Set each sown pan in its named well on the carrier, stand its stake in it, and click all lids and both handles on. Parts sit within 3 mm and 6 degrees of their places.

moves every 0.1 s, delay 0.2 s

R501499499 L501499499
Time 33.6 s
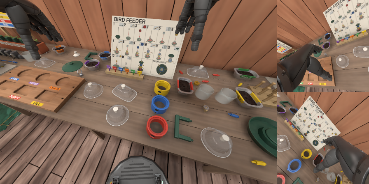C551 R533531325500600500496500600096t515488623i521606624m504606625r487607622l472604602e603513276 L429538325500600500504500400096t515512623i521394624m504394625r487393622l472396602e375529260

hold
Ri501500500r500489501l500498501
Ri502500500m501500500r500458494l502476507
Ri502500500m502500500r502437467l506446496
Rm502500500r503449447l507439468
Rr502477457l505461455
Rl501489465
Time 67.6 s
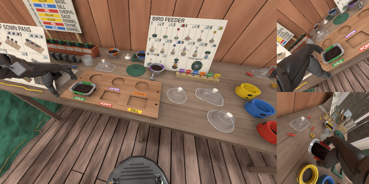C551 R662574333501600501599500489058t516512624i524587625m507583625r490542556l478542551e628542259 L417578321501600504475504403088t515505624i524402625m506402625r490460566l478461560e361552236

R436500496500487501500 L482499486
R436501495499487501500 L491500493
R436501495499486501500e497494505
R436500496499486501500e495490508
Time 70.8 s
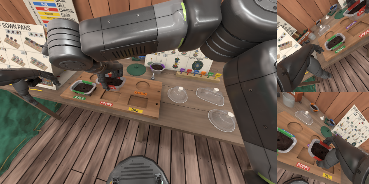C551 R467577322501600500525500597058t516512624i524587625m507583625r490542556l478542551e538522299 L405578311501600503475504403088t515505624i524402625m506402625r490460566l478461560e361555222

hold
hold
hold
hold
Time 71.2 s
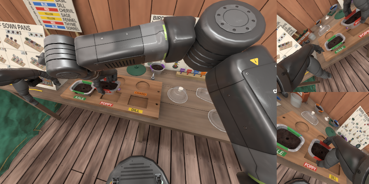C551 R464581322500600500524500597058t516512624i524587625m507583625r490542556l478542551e537525300 L406578311501600503475504403088t515505624i524402625m506402625r490460566l478461560e361555222

hold
R502500499
R503500499 L502498499
hold
L502498499
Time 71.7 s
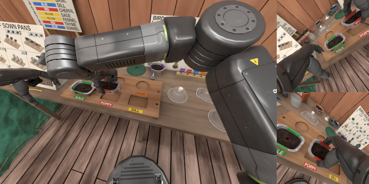C551 R464581322500600500524500597058t516512624i524587625m507583625r490542556l478542551e537525300 L405578311501600503475504403088t515505624i524402625m506402625r490460566l478461560e361555222

hold
hold
R501506497504500499500e496507502
R501515496506501499500e492515504 Le500501500
R500522495507501498500e491519505
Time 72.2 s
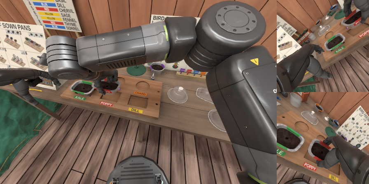C551 R464582322500600501524499597058t516512624i524587625m507583625r490542556l478542551e537525301 L406578311501600503475504403088t515505624i524402625m506402625r490460566l478461560e361555222

R500521497506501499500e490521505
R501520497504501499500e493521505
R501516498e496520505
R501509499e497510502
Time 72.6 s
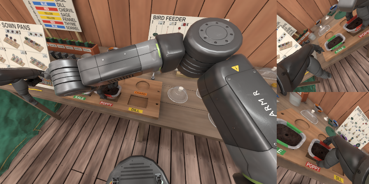C551 R464589321502600509525491596058t516512624i524587625m507583625r490542556l478542551e535531302 L406578311501600503475504403088t515505624i524402625m506402625r490460566l478461560e361555222

Rt501509499i499495500m499495499r500501500e499505501
Rt500503500i500498500m500498500
R501499499t500499500i500501500m500501500r500499500
Rt500499500i500501500m500502500r500499500
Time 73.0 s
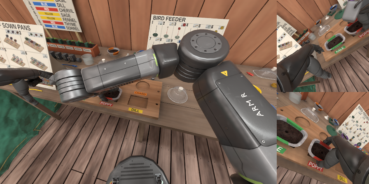C551 R464593321503600509525490596058t516512624i524587625m506583625r490543556l478542551e534536303 L406578311501600503475504403088t515505624i524402625m506402625r490460566l478461560e361555222

Rt500499500i500502500m500502500
Rt500499500i500502500m500502500
Rt500494500i500505500m500505500r500500501l500499501
Rt500487500i500510500m500510500r500499504l501497503
Rt500484500i500510500m500511500l500499503
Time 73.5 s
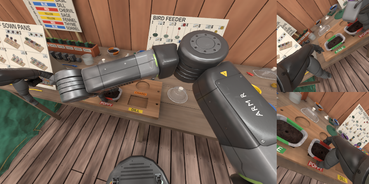C551 R464594321503600509526490596064t515509624i524590625m507586625r490542556l478542551e534536304 L406578311501600503475504403088t515505624i524402625m506402625r490460566l478461560e361555222

Rt500491500i500505500r500499507l501499505
Rt500498500i500498500l501499504
Rr500500504l500500503
Rr500500502l500500502
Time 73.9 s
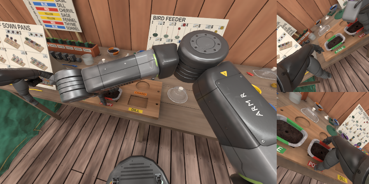C551 R464593321503600509526490596090t515494624i524601625m507598625r490540562l478540556e534536304 L406578311501600503475504403088t515505624i524402625m506402625r490460566l478461560e361555222

Rr500500502l500500502
Rl501499502
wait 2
R501486499
R502473501
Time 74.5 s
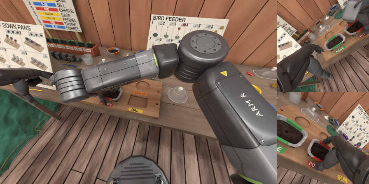C551 R464593321503600509526490596087t515496624i524597625m507598625r490540566l479539559e534536304 L406578311501600503475504403088t515505624i524402625m506402625r490460566l478461560e361555222

R506461510502500500500
R512460520504500499500t500504500i500496500m500497500e512479496
R518468534507499498500t500506500i500493500m500495500e516481497
R522479543508499498500i500493500m500495500
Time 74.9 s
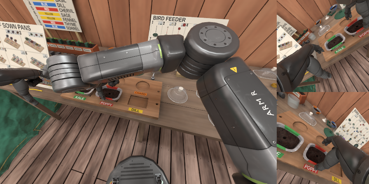C551 R465583324503599511526489596087t515496624i524597625m507598625r490540566l479539560e536532303 L406578311501600503475504403088t515505624i524402625m506402625r490460566l478461560e361555222

R524489548509499498500t499505500m500495500
R525492550510500498500i500497500m500498500
R525493549510500498500t500508501i500496501m500496500r500500498l500500499
R526493549510499498500t500502500i500499500m500499500r501500500l501500500e516500502
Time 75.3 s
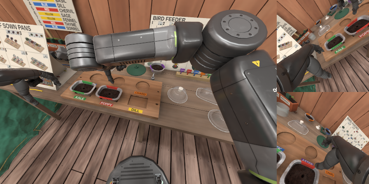C551 R473576341505598521524478595074t515502624i524590625m507592625r490540566l479539560e543528303 L406578311501600503475504403088t515505624i524402625m506402625r490460566l478461560e361555222

R526494549510499498500i500501500m500498500r500500501l500500501e516500501
R526494550510499498500t500497500r500500501l500500501e513503502
R525493550510500498500e510507503
R525494550510500498500t500499500e508508503
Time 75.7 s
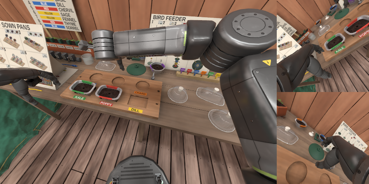C551 R483573361508594533522466591069t515506624i524589625m507590625r490540566l479539560e550528303 L406578311501600503475504403088t515505624i524402625m506402625r490460566l478461560e361555222

R525494550510499498500e507508503
R525494549510499498500e504508503
R525494548510499498500e501510504
R523495545510500498500e500511503
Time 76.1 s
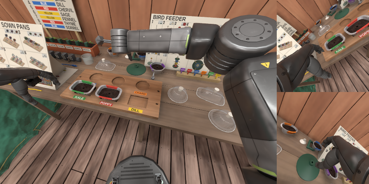C551 R493571381511589544520454587070t515504625i524589625m507589625r490540566l479539560e554530304 L406578311501600503475504403088t515505624i524402625m506402625r490460566l478461560e361555222

R519496537508500499500e498511503
R514497527506500499500e498509502
R508496514e498505501
R503499504e499503500
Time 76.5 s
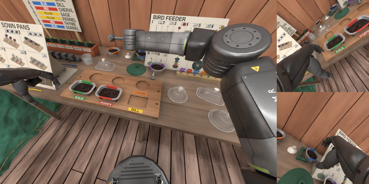C551 R501569399513583555519444581070t515504625i524589625m507589625r490540566l479539560e555534305 L406578311501600503475504403088t515505624i524402625m506402625r490460566l478461560e361555222

hold
hold
hold
hold
hold
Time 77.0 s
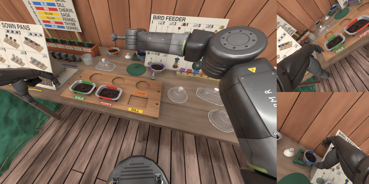C551 R502569401513582556519443580070t515504625i524589625m507589625r490540566l479539560e554535306 L406578311501600503475504403088t515505624i524402625m506402625r490460566l478461560e361555222

R503508504
R506516510
R509523514
R510521514
R511514507
R513505501
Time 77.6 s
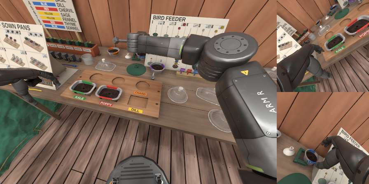C551 R504576405514582555519443580070t515504625i524589625m507589625r490540566l479539560e554540307 L406578311501600503475504403088t515505624i524402625m506402625r490460566l478461560e361555222

R514499497
R514498496e511495499
R514498496
R516499496
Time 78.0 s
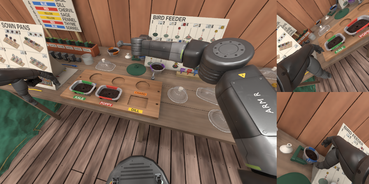C551 R508578406513582556519443580070t515504625i524589625m507589625r490540566l479539560e558541307 L406578311501600503475504403088t515505624i524402625m506402625r490460566l478461560e361555222

R520499495
R522499494m499500500
R522499494
R521499495
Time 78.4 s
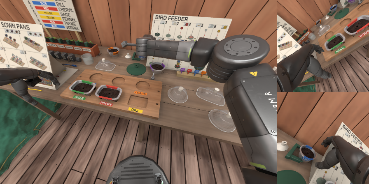C551 R514578404514582556518443580070t515504625i524589625m507589625r490540566l479539560e565539306 L406578311501600503475504403088t515505624i524402625m506402625r490460566l478461560e361555222

R521499495e517496496
R521499495e517495495
R521499494
R519498495
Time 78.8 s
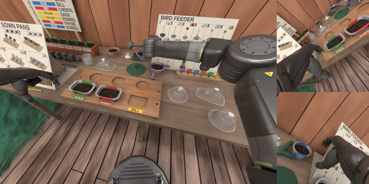C551 R522578402514582556519443580070t515504625i524589625m506589625r490540566l479539560e572538304 L406578311501600503475504403088t515505624i524402625m506402625r490460566l478461560e361555222

R513499496
hold
hold
hold
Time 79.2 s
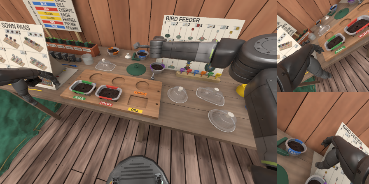C551 R528578401513582556519443580070t515504625i524589625m506589625r490540566l479539560e576537303 L405578311501600503475504403088t515505624i524402625m506402625r490460566l478461560e361555222

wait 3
Rm500500501
hold
R506499498
R515499496
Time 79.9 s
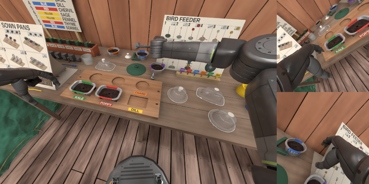C551 R528578401514582556519443580070t515504625i524589625m506590626r490540566l479539560e576537303 L405578311501600503475504403088t515505624i524402625m506402625r490460566l478461560e361555222

R524498494
R528498493m499500499e522496491
R529499493
R528499493
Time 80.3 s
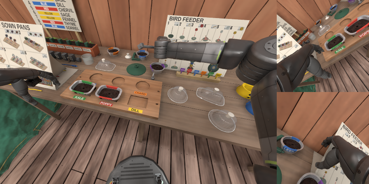C551 R534578400514582556519443580070t515504625i524589625m507590626r490540566l479539560e581537302 L405578311501600503475504403088t515505624i524402625m506402625r490460566l478461560e361555222

R528499493
R528498493
R529498493e522500488
R528498493e521498487
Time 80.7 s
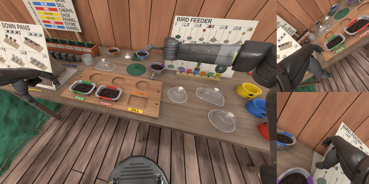C551 R544578397514582556519443580070t515504625i524589625m506589625r490540566l479539560e589537298 L405578311501600503475504403088t515505624i524402625m506402625r490460566l478461560e361555222

R529499493e520498487
R528500493
R528499493
R526499493
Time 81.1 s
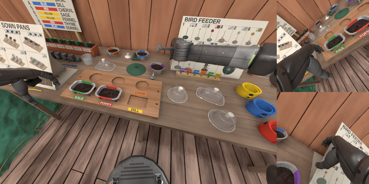C551 R555578395513582556518443580070t515504625i524589625m506590625r490540566l479539560e598536293 L405578311501600503475504403088t515505624i524402625m506402625r490460566l478461560e361555222

R521499494
hold
R501498499
R488496500m500499500
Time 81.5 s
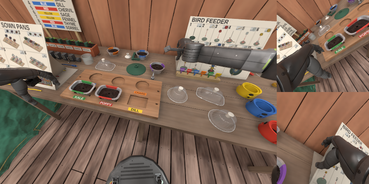C551 R563578393513582556519443580070t515504625i524589625m506590625r490540566l479539560e605537288 L405578311501600503475504403088t515505624i524402625m506402625r490460566l478461560e360555222

R482490497e490491505
R482480490m501500500
R487474484501500500500
R491476484
